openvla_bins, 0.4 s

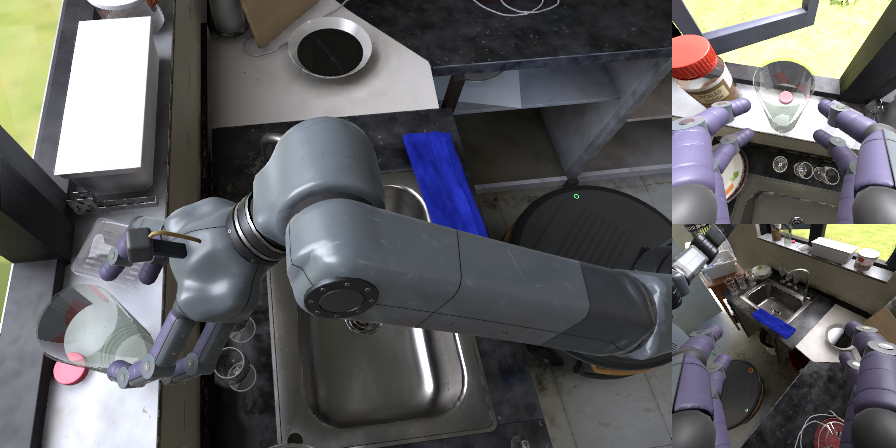R 480 -670 739, -53 82 21, -77 -57 29, 151, tips 22 -87 176, 22 87 176, -22 87 176, -22 -87 176. L -203 95 489, -74 48 47, -28 -86 42, 84, tips 22 52 176, 22 -51 176, -22 -51 176, -22 51 176. Camera 1590, 2 -45 -89

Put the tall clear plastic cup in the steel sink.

128 128 128 128 128 128 255 128 128 128 128 128 128 128 128 128 128 128 128 101 141 132 128 128 128 142 128 128 128 128 128 128 128 128 128 128 128 128
